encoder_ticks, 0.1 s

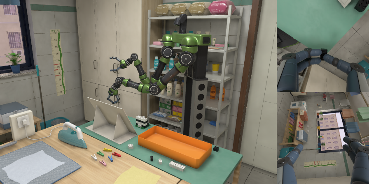R joints 14 17 139 0 -106 0, 609 -355 464, 97 -24 0, 0 0 100, 106, tips 0 -63 146, 12 61 147, -12 61 147. L joints -37 37 66 -11 -64 -163, 627 -169 122, 0 0 -100, 93 -36 1, 4, tips 0 10 128, 12 -11 130, -12 -11 130. Torso joints 622. Base. Camera 889 1830 840, -23 -93 -29, -97 25 0
2209,2243,3634,2047,840,2048,106,0,-63,146,12,61,147,-12,61,147,1625,2469,2797,1919,1321,198,4,0,10,128,12,-11,130,-12,-11,130,622,0,0,2048

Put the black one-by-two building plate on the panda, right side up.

2209,2243,3634,2047,840,2048,106,0,-63,146,12,61,147,-12,61,147,1631,2391,2928,1876,1252,259,0,0,8,127,12,-7,128,-12,-9,128,622,0,0,2048
